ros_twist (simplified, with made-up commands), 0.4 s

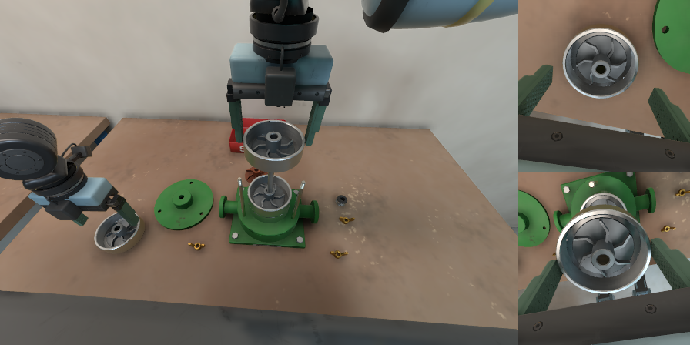R 436 -5 287, 0 0 -100, 0 -100 0, 102. L 363 360 85, -5 0 -100, 5 -100 0, 110. Base. Camera 192 5 483, 64 4 -77, 6 -100 0

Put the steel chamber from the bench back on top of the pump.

right_twist: {linear: {x: 0.000, y: 0.000, z: 0.000}, angular: {x: 0.00, y: 0.00, z: 0.00}}
right_gripper: {position: 0.085}
left_twist: {linear: {x: -0.004, y: 0.014, z: -0.017}, angular: {x: 0.00, y: -0.10, z: -0.10}}
left_gripper: {position: 0.110}
cmd_vel: {linear: {x: 0.000, y: 0.000}, angular: {z: 0.000}}
